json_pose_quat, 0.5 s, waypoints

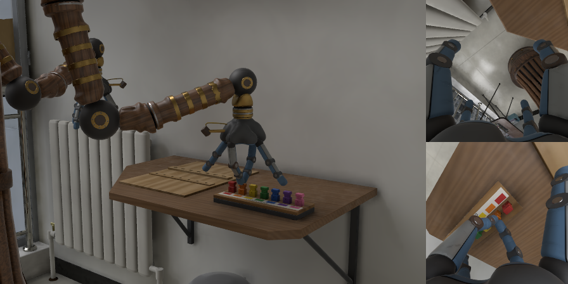R 397 -638 73, 1 -1 -100, 99 -17 1, 0, tips 0 -10 180, 140 0 163, 2 5 178, -137 0 166. L 591 87 175, 0 0 -100, 0 -100 0, 195, tips 0 110 179, 110 0 179, 0 -110 179, -110 0 179. Camera -939 -1260 432, 87 47 -17, 48 -88 0
{"right": {"position": [0.397, -0.638, 0.073], "rotation": [0.006, 0.764, 0.645, 0.002], "gripper": 0.000, "thumb": [0.000, -0.010, 0.180], "index": [0.140, 0.000, 0.163], "middle": [0.002, 0.005, 0.178], "ring": [-0.137, 0.000, 0.166]}, "left": {"position": [0.591, 0.087, 0.175], "rotation": [0.001, 1.000, 0.000, 0.000], "gripper": 0.195, "thumb": [0.000, 0.110, 0.179], "index": [0.110, 0.000, 0.179], "middle": [0.000, -0.110, 0.179], "ring": [-0.110, 0.000, 0.179]}}

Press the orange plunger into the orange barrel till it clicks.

{"right": {"position": [0.395, -0.644, 0.077], "rotation": [-0.001, 0.765, 0.643, -0.002], "thumb": [0.000, -0.005, 0.178], "index": [0.141, 0.000, 0.162], "middle": [0.000, 0.003, 0.177], "ring": [-0.140, 0.000, 0.163]}, "left": {"position": [0.592, 0.083, 0.175], "rotation": [-0.001, 1.000, 0.000, -0.001]}}
